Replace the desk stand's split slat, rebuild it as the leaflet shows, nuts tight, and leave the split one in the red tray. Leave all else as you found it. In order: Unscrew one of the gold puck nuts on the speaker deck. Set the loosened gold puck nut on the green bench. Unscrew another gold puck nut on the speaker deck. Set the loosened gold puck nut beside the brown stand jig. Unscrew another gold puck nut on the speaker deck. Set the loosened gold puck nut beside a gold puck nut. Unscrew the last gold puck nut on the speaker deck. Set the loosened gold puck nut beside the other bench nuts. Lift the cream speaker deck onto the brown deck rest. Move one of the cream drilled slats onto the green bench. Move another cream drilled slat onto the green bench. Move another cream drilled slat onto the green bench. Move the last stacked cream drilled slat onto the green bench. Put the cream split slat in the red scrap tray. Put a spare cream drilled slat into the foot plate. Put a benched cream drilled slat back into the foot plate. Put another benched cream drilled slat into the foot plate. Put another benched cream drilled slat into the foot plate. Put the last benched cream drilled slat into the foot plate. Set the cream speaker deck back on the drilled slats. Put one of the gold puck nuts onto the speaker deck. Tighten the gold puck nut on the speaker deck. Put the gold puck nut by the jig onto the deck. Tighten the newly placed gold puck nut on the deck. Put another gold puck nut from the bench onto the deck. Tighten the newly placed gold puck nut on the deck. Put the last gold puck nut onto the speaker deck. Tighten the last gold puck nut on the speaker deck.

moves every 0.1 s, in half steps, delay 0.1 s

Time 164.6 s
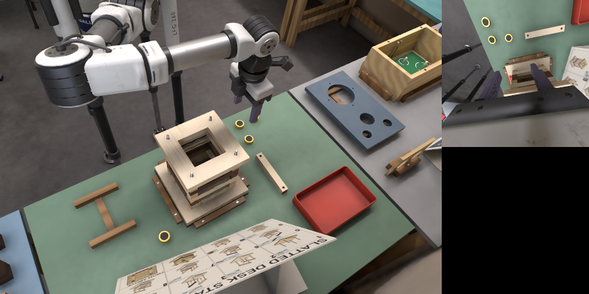C556 R524660381500600501553500415062e438602352

R452466394
R452468394
R452472394
R453484396
R457498406
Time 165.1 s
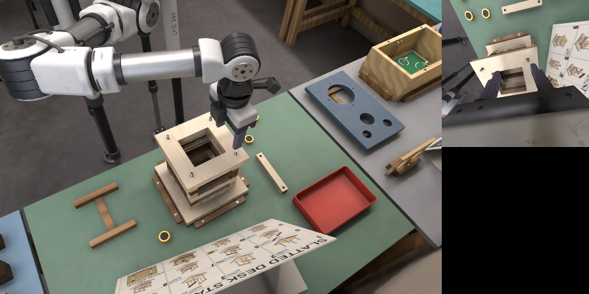C556 R513653357500600501553501415062e424603355

R471514433
R483524462
R493520484
hold
hold
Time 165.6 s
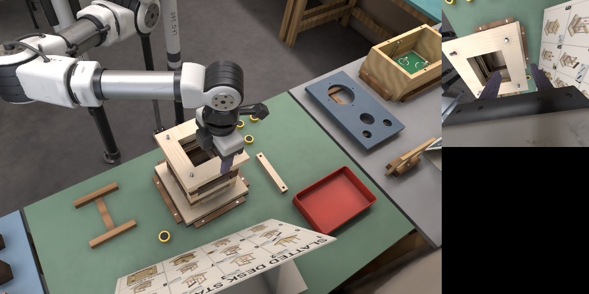C556 R508656345500600501553501415062e418606356

hold
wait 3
R500514500
R500526500498500499500
R500540500
R500542500
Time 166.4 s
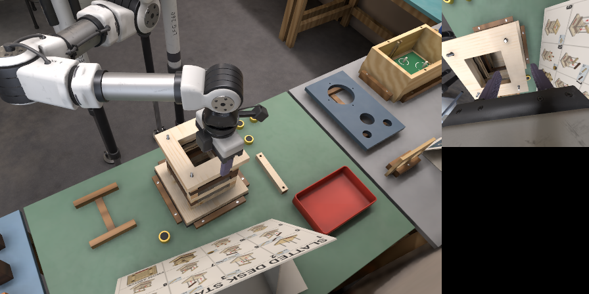C556 R508660345500600500553500415062e418608356

R500540500
R502532501
R499520502
hold
R500500500
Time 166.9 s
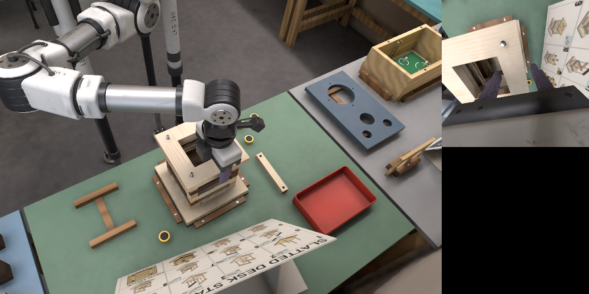C556 R508667345500600500553500415062e418611355

R500500500500500500460
R501500498500500500460
R500500500500500500460
hold
hold
R500500500500500500460
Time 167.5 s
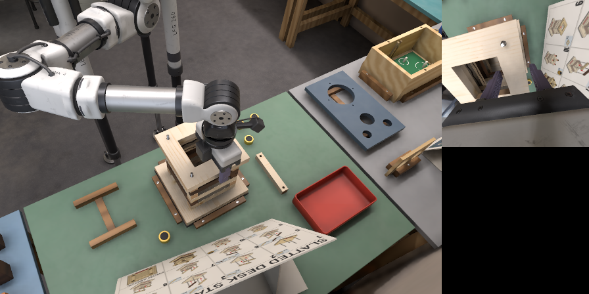C556 R508668345500600500553500415044e418611355

R500500500500500500490
R500500500500500500490
R500498500500500500490
R500488500
R500476500
R500464500
R500458500
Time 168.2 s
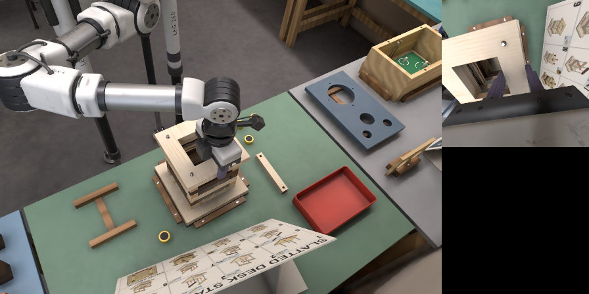C556 R508665345500600499553499415042e418610356

R500460500502500501500
R500466500
R500480500
hold
hold
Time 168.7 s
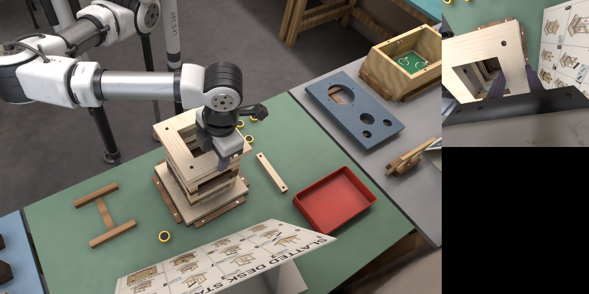C556 R508657345500600500553500415042e418606356

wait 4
R492484498
R479468492
R448464478
R420472466
R398484456
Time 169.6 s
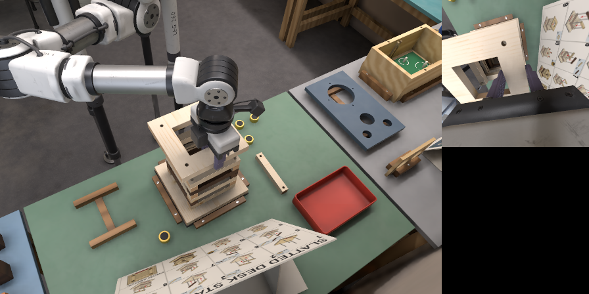C556 R501652342500600500553500415042e411605360

R391494452
R386506452
R386512452
R389520451
R393530453
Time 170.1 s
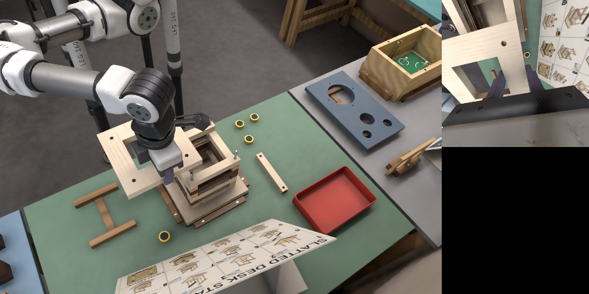C556 R476652331500600500553500415042e395609370

R398546456
R406560459
R419580465
R433594471
R451608480
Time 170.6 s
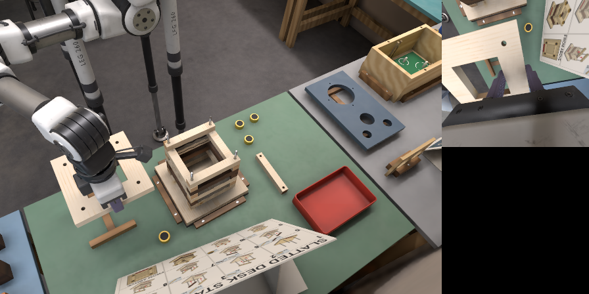C556 R452665321500600500553500415042e384618379

R469614486
R484616492
R493612496e499562506
R498592499
R500572500
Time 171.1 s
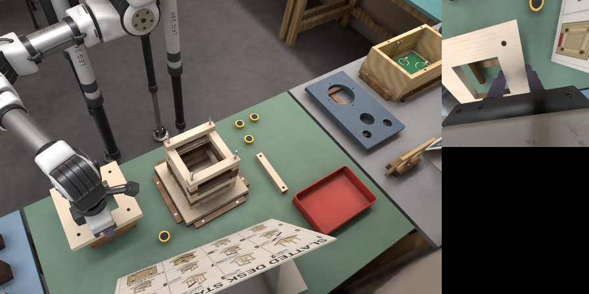C556 R444696317500600500553500415042e381635383

R500548500
R502534501
R502516501
hold
hold
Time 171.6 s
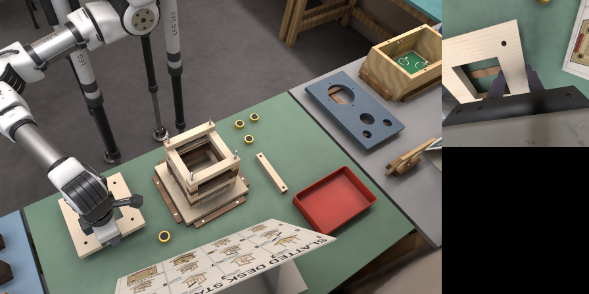C556 R444705317500600500553500415042e382638383

R500504500500500500521
hold
hold
hold
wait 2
R500488500
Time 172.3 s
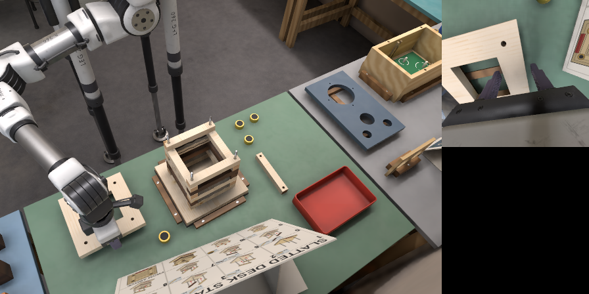C556 R444706317500600500553500415063e382639383

R500474500
R501448503500500500476
R503422507
R511400513
R522394525e499454497
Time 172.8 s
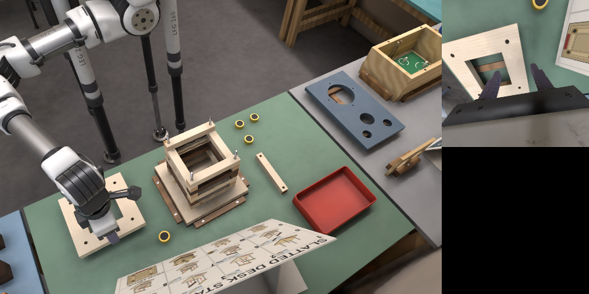C556 R444694318500600500553500415062e381634383

R534396540
R546406551
R555418564
R562428571
R568440577
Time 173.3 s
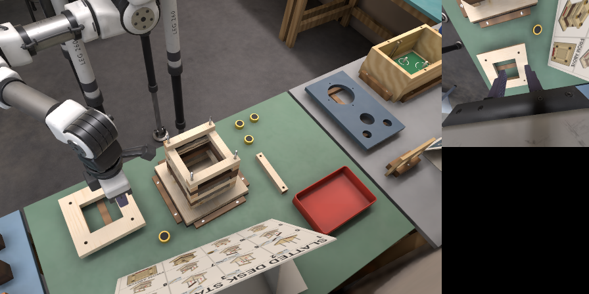C556 R455670330500600499553500415039e381622382

R572448581
R573456584
R575458585
R575464585
R576466586
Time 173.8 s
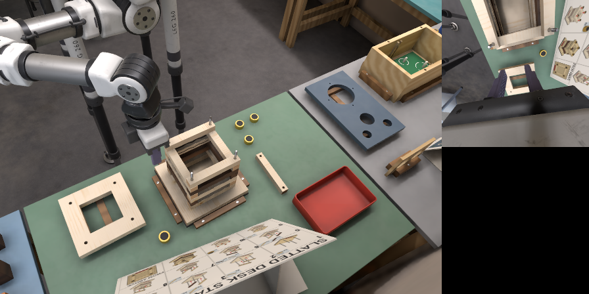C556 R473657350500600499553500415039e386613377

R575474585
R572486581
R560502567
R540518543
R520522521
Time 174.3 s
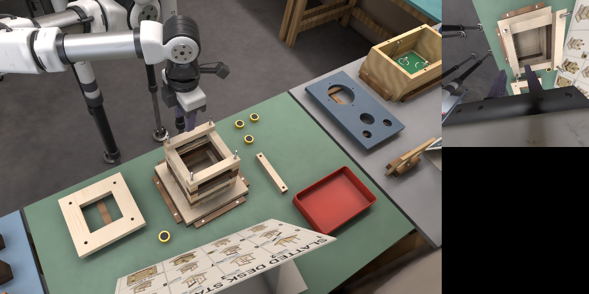C556 R490654370500600499553500415039e400604367

hold
R502504501
hold
hold
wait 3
R500512500
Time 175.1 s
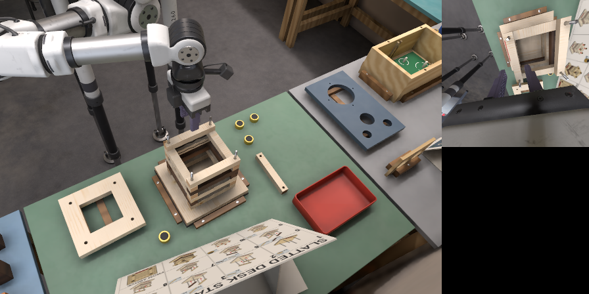C556 R491656371500600500553500415039e401605366

R502526501
R501542503
R502548501
R500550500
R500544500
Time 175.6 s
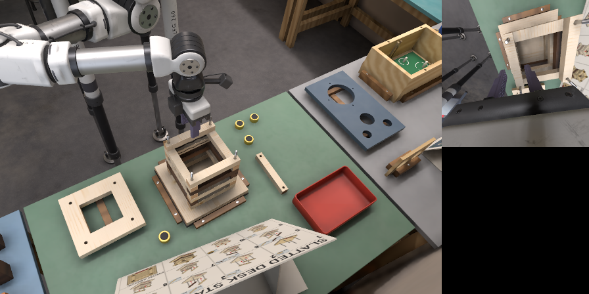C556 R491665371500600500553500415039e401608365

R499538502
R500530500
R500518500
hold
hold
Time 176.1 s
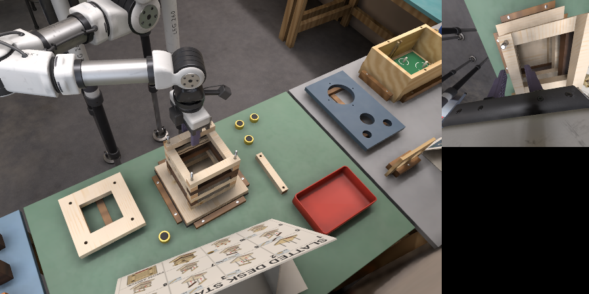C556 R491672371500600500553500415039e401612365

R500500500500500500462
R500500500
hold
hold
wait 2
R500498500
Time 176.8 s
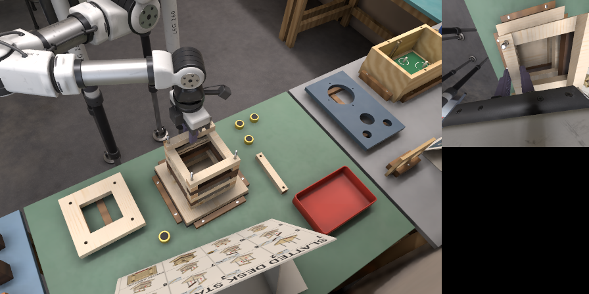C556 R491672371500600500553500415019e401612365

R500488500
R500476500
R500464500
R500456500
R500452500
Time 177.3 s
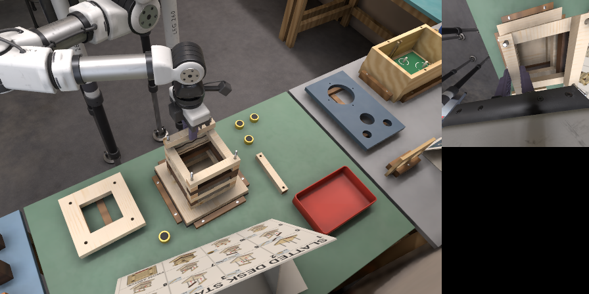C556 R491668371500600500553500415019e401610365

R500452500
R500460500
R500470500
R500482500
hold
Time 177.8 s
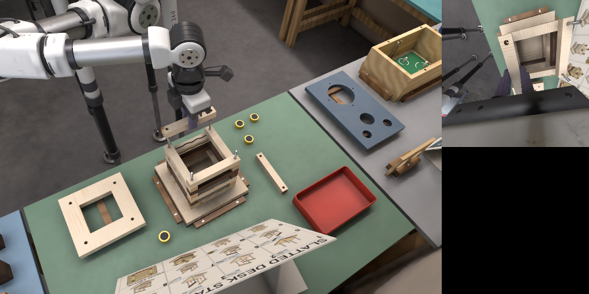C556 R491658371500600500553500415019e401605366

hold
hold
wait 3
R506486501500508500500
R517474506500518500500
R543474517500534500500
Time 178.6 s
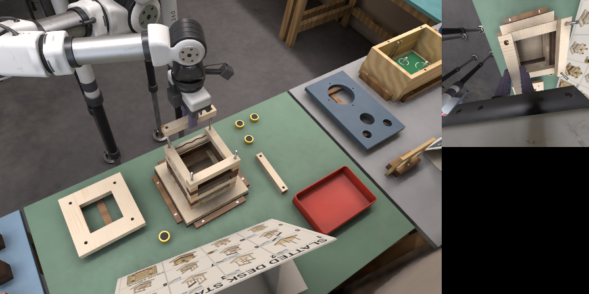C556 R492656371500600500552500414019e401604366

R567486529500550500500
R588500537500574500500e597448468
R598512539500592500500e613478456
R603522542500594500500e623512448
R603530542501588498500e625508459
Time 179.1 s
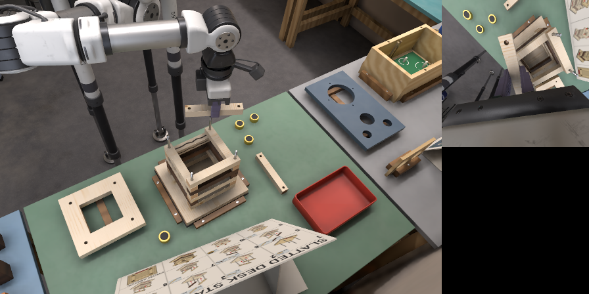C556 R509653378499600500504500400019e420594359

R601538542501584498500e623516467
R597546540498584499500e620514477
R589562538500586500500e612514486
R581574533500586500500e601506496
R568586527501562498500e588522497
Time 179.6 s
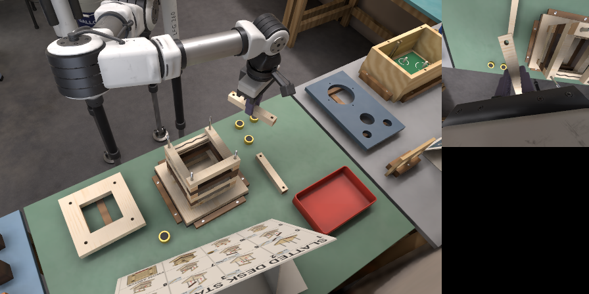C556 R533664389499600500435499424019e451597352

R556596523499534497500e579540497
R542606516499514497500
R530610512
R516610508
R507604504
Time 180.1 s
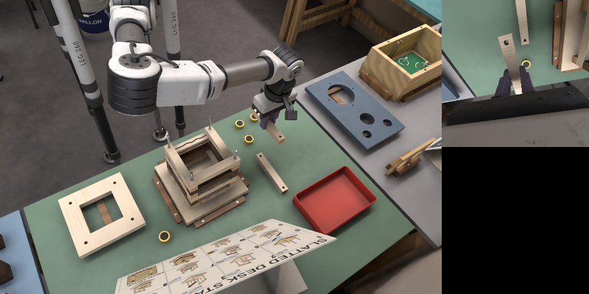C556 R546688394500600500415500447019e470606351

R502584501
R500564500
R500544500
R500532500500500500519
R500518500
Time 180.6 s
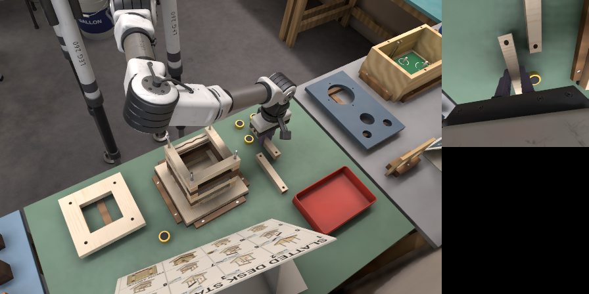C556 R547708394500600500415500447019e475617350

hold
hold
hold
hold
hold
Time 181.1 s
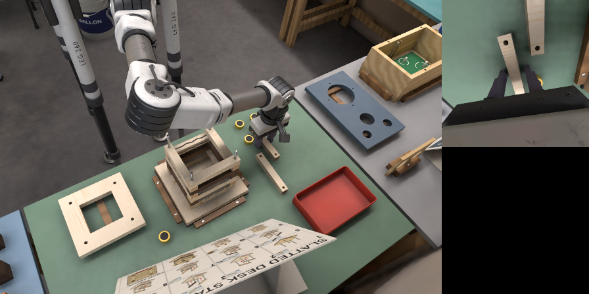C556 R547710395500600500415500447038e475618350

hold
R500482500
R500460500500496500500
R500428500500484500500
R501406498500470500500
R499388497500456500500
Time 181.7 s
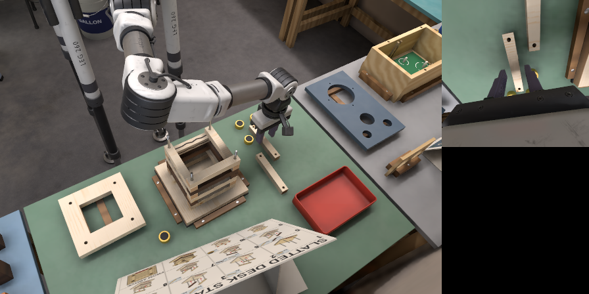C556 R547698394500600500421500439038e473611351

R496382495500450500500
R489380487500444500500
R480384476499440502500
R467394459499434502500e437472499
R456406445502432501500
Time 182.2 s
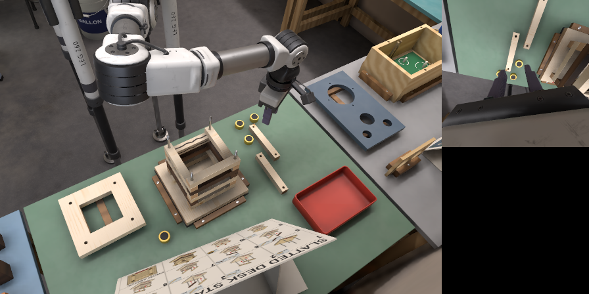C556 R545671391500600499454500411038e466600352

R443426428502432501500
R433446417500436500500
R424470409500442500500
R422486406500446500500
R422496406499448502500
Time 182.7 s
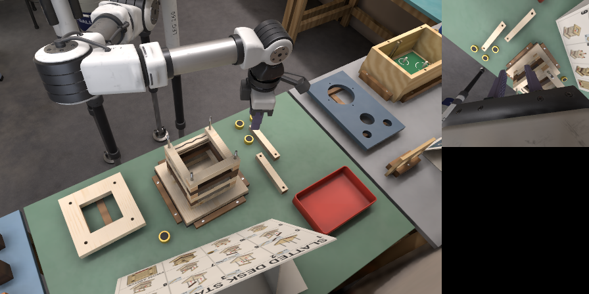C556 R527656370501600500511500401038e438602352

R423500407499450502500
R424502409499452502500
R430502415500456500500
R446500434500464500500
R464500455500476500500
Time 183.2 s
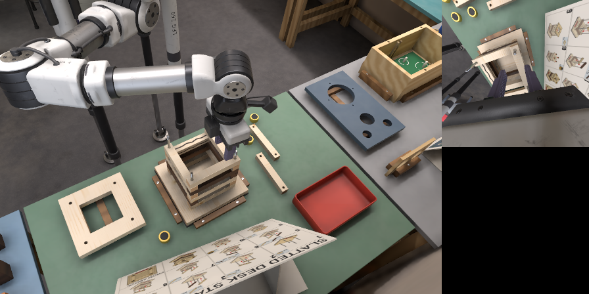C556 R510657350500600500546500411038e422608354

R483500478499488502500
R494500491
hold
hold
hold
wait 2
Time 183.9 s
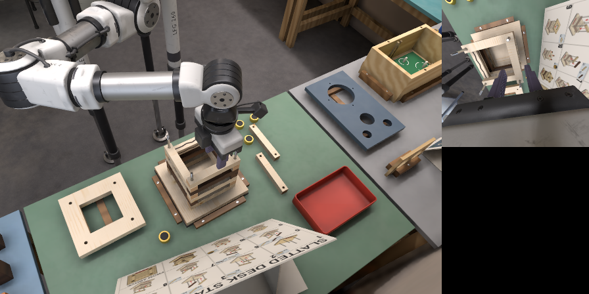C556 R507656346500600500552500415038e418609356

R500512500
R500526500
R500540500
R500548500
R500550500
R499546502
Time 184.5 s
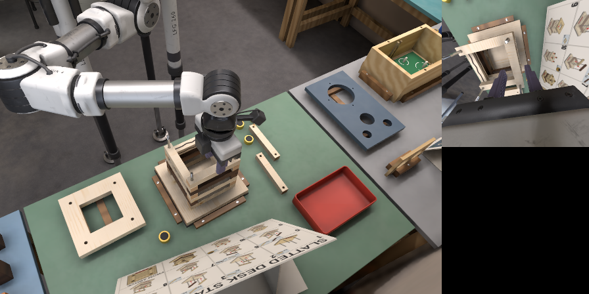C556 R507663346499600500552500415038e418612355

R500538500
R500530500
R500518500
hold
hold
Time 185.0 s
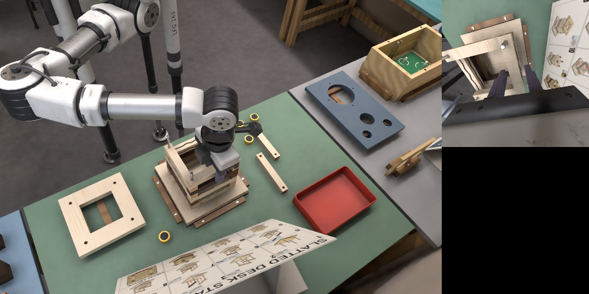C556 R507672346499600500553500415038e417617355

R500500500500500500462
hold
hold
hold
hold
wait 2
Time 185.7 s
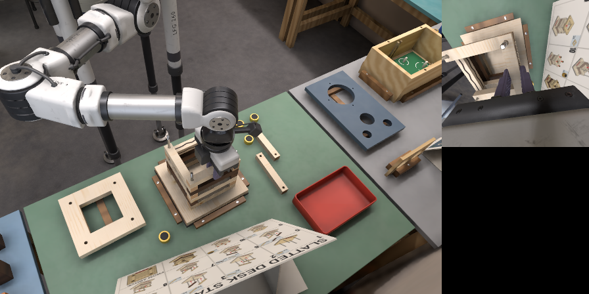C556 R507672346500600500552500415020e417617355

hold
R500498500
R500488500
R500476500e497498501
R500464500
R500456500
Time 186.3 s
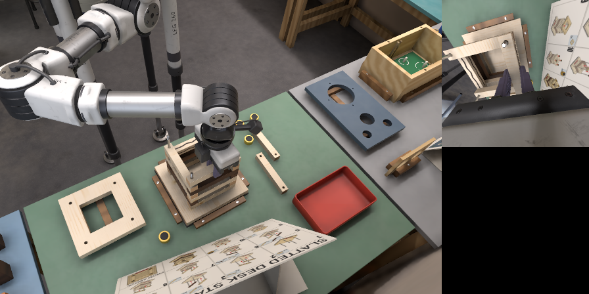C556 R507669346500600500552500415019e417616355

R500450500
R500452500
R500460500
R500470500
R500482500
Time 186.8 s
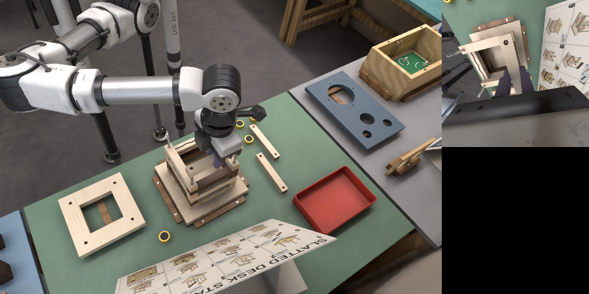C556 R507658346500600500552500415019e418611355

hold
hold
hold
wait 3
R507486504500506500500
R520472510498514499500
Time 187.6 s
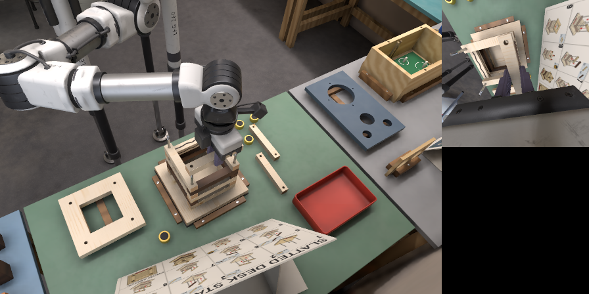C556 R507657346500600500552500415019e418610356

R547472526498528499500
R575484543500540500500
R596502554502552501500
R603514558501558498500
R603522558501556498500
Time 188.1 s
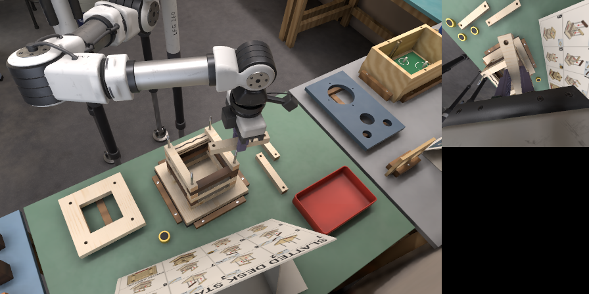C556 R523653355499600500523500403019e431604353

R601526557500552500500
R599534556500548500500
R598542555498548499500
R593554552499552497500
R588566549501554498500
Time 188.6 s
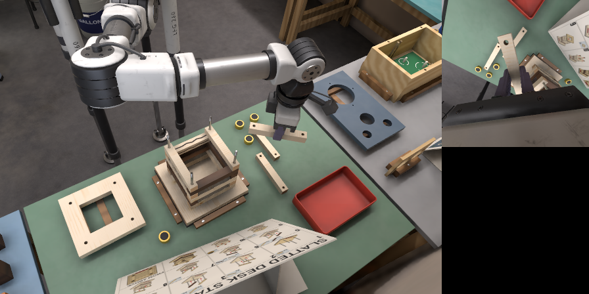C556 R550663370500600500474500403019e462601351

R576582541501556498500e584536504
R564594534500556500500e574544505
R547606526498556499500
R534612521498554499500
R521614512501550498500
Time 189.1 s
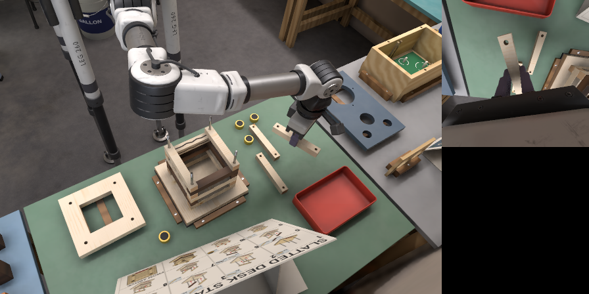C556 R564684378500600500436499423019e478609352

R512610507501544498500
R504592500500534500500
R502568501500524500500
R500546500500514500500
R500534500500506500519
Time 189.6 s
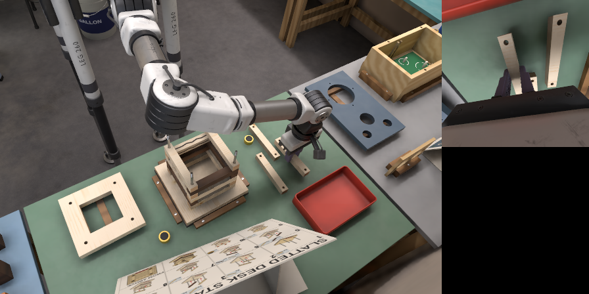C556 R567707379500600500416500446019e484621353

R500520500
hold
hold
hold
hold
